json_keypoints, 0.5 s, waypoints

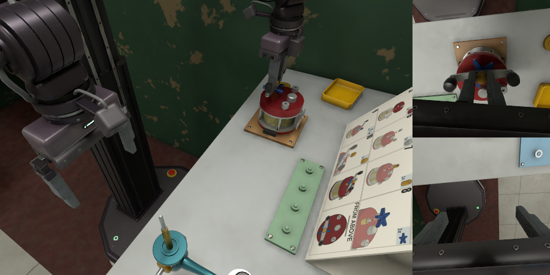R 209 -243 177, 0 0 -100, 0 -100 0, 110. L 336 195 142, 0 0 -100, 18 98 0, 17. Base. Camera 485 -369 489, -39 60 -70, 86 51 -3
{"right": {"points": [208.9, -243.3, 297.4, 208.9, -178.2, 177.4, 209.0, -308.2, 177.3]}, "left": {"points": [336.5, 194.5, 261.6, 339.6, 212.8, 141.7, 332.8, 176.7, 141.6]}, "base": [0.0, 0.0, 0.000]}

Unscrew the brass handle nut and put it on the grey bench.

{"right": {"points": [209.8, -242.8, 297.2, 209.5, -178.1, 177.0, 209.5, -308.1, 177.4]}, "left": {"points": [336.2, 194.8, 261.1, 332.8, 204.1, 141.1, 339.7, 185.3, 141.1]}}
